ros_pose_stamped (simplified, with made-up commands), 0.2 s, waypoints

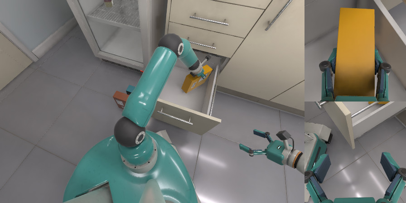R 527 -3 454, -17 72 -67, 98 22 -1, 96. L 642 469 331, 61 12 -78, 19 -98 0, 58. Camera 87 59 1034, 19 43 -88, 92 -40 0
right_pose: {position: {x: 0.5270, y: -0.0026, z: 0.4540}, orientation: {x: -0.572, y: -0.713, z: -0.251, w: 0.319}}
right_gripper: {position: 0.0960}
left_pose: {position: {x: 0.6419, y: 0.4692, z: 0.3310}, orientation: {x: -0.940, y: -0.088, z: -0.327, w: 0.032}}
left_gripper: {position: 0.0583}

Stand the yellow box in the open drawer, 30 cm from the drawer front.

right_pose: {position: {x: 0.5268, y: -0.0026, z: 0.4542}, orientation: {x: -0.572, y: -0.713, z: -0.252, w: 0.318}}
left_pose: {position: {x: 0.6275, y: 0.4706, z: 0.3320}, orientation: {x: -0.944, y: -0.019, z: -0.329, w: 0.004}}
left_gripper: {position: 0.0560}
